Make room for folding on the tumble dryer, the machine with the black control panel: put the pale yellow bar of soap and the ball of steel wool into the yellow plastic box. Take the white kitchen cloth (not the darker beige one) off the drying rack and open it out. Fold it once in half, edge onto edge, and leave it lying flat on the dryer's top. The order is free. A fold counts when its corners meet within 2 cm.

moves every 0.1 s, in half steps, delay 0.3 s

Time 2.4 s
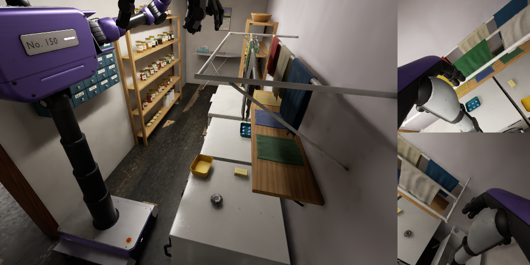C534 R475510378500600500597500477156t526490718i541673720m511671719r483571616l463568605e366484300 L504524552500600500402500522156t526510718i541327720m511329719r483430615l463431605e418514653

R479504507t500503501i500497500m500496500r500500498l500500498 Lt500497501i499503500m500504500r500500499l501500498
R492500503t500499499i500501500m501500500r500500499l501500500 Lt500501500i499500500m500501500r500500501l501500500
Rt500505501i500498500m500498500l501500500 Lt500499499i500499500r500500501
Rt500515502i500493501m500494500r500501496l501501497 Lt500499499m500498500
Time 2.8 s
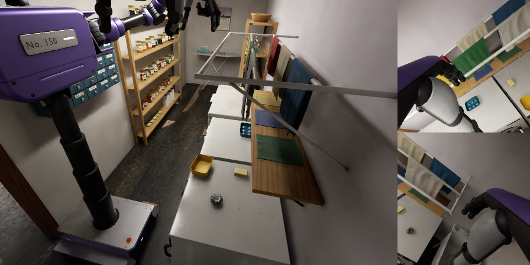C534 R462512381503600500597497477153t526491719i541670720m511670719r483571616l463568605e361485295 L500526553501600500402501522154t527510718i542330720m511329719r483430615l463431605e416515655

Rt500499500i500499500m500501500r500500501l500500501 L494498501
Rt500507501i500498501m500497501r500500498l500500498 Lt500493501i500505500m500504500r500500498l500500498
R496498503t500493498i500506499m500505500r500500503l500500502 Lt500482503i499511501m500510500r500500495l500500495
R493496505 L494496501t500501500i500499500m500499500r499500500l500501500
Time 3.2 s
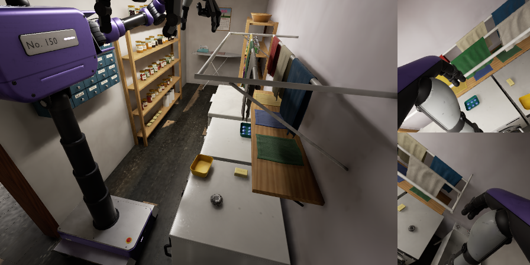C534 R461512381500600500597500478139t526499720i541665720m511665719r483571613l463569602e361485296 L500526553500600500402500522152t527508718i542329720m511330719r483430616l463431604e416515655

Lr500500502l500500502
Rm500502500 Lt500511498
hold
hold
